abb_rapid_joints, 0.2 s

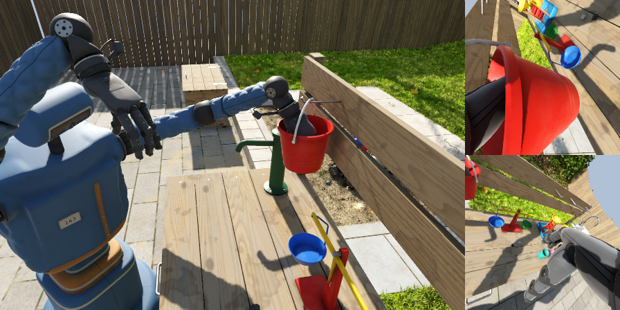R joints 156 -4 -77 44 -89 108 -131, 535 12 1267, 0 0 -100, 100 0 0, 96, tips 17 -13 122, 29 106 123, 6 107 125, -18 107 121. L joints 129 38 -80 40 78 -81 -41, 738 477 1075, 14 47 -87, -85 51 14, 14, tips 17 -25 107, 26 -66 108, 6 -45 63, -14 -43 56. Torso joints 173. Camera 1017 -300 1568, -49 68 -54, 81 59 0
T_ROB_R: MoveAbsJ [155.6,-3.6,-77.0,44.2,-89.3,107.9,-130.6], vmax, fine, tool0;
T_ROB_R: g_MoveTo 96.0;
T_ROB_R: Set_thumb [16.9,-12.7,121.9];
T_ROB_R: Set_index [29.1,105.9,123.5];
T_ROB_R: Set_middle [5.6,107.0,124.6];
T_ROB_R: Set_ring [-18.0,106.8,121.1];
T_ROB_L: MoveAbsJ [128.6,38.4,-80.4,40.3,78.1,-80.8,-41.4], vmax, fine, tool0;
T_ROB_L: g_MoveTo 13.7;
T_ROB_L: Set_thumb [17.3,-25.3,107.4];
T_ROB_L: Set_index [25.7,-65.9,108.3];
T_ROB_L: Set_middle [5.6,-45.1,63.0];
T_ROB_L: Set_ring [-13.6,-43.2,56.1];
Set_torso [172.5];

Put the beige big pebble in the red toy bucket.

T_ROB_L: MoveAbsJ [128.4,37.8,-80.8,39.5,77.5,-81.3,-39.4], vmax, fine, tool0;
T_ROB_L: g_MoveTo 0.0;
T_ROB_L: Set_thumb [18.4,-29.1,105.6];
T_ROB_L: Set_index [24.7,-58.4,104.9];
T_ROB_L: Set_middle [5.6,-44.6,63.3];
T_ROB_L: Set_ring [-13.4,-43.3,56.1];
